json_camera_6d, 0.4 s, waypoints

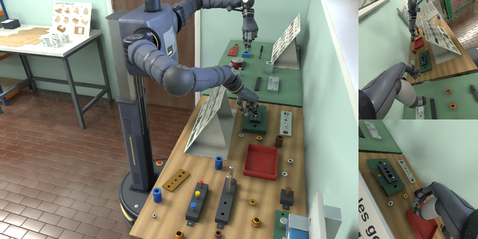R 286 -36 1261, 4 83 56, 98 -14 15, 11, tips 14 35 125, 24 60 125, 6 61 125, -10 42 58, -21 41 53. L 368 -421 1617, 4 83 56, -3 -56 83, 57, tips 15 -11 124, 24 -82 125, 6 -83 126, -10 -40 66, -21 -40 59. Base. Camera 1672, -4 -83 -56
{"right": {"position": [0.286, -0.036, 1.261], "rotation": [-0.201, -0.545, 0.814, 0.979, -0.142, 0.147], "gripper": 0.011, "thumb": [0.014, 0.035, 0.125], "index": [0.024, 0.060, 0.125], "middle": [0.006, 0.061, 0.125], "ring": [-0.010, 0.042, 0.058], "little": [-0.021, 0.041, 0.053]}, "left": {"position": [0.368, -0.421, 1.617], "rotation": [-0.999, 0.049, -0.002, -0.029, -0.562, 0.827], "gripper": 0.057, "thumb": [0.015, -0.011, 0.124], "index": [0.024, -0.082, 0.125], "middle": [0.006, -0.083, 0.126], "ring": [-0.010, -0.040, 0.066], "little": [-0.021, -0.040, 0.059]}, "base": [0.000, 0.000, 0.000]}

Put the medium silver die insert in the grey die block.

{"right": {"position": [0.360, -0.089, 1.376], "rotation": [-0.563, -0.451, 0.693, 0.826, -0.344, 0.447], "gripper": 0.000, "thumb": [0.015, 0.041, 0.123], "index": [0.023, 0.057, 0.124], "middle": [0.006, 0.057, 0.124], "ring": [-0.010, 0.041, 0.059], "little": [-0.021, 0.040, 0.053]}, "left": {"position": [0.367, -0.420, 1.617], "rotation": [-0.999, 0.047, -0.003, -0.029, -0.562, 0.827], "gripper": 0.056, "thumb": [0.015, -0.011, 0.124], "index": [0.024, -0.082, 0.125], "middle": [0.006, -0.083, 0.126], "ring": [-0.010, -0.040, 0.065], "little": [-0.021, -0.040, 0.059]}, "base": [0.000, 0.000, 0.000]}
